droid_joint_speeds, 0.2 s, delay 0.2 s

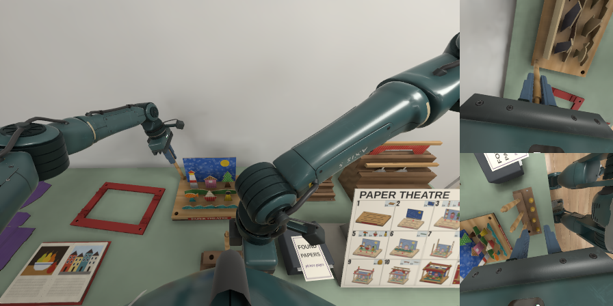R joints 111 17 -112 135 -86 65 22, 248 -43 233, 0 0 -100, -100 -1 0, 30. L joints 84 24 -105 42 111 -71 -74, 623 229 148, 1 -20 -98, -100 -3 0, 13. Torso joints 471. Base. Head 0 41. Camera 113 0 627, 75 0 -66, 0 -100 0

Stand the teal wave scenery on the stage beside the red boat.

[0.00, 0.00, 0.00, 0.00, 0.00, 0.00, 0.00, 0.73, 0.03, -0.24, -0.12, -0.10, -0.18, -0.09, 0.20, 1.00, 0.000, 0.000, 0.000, 0.00, 0.00, 0.00]
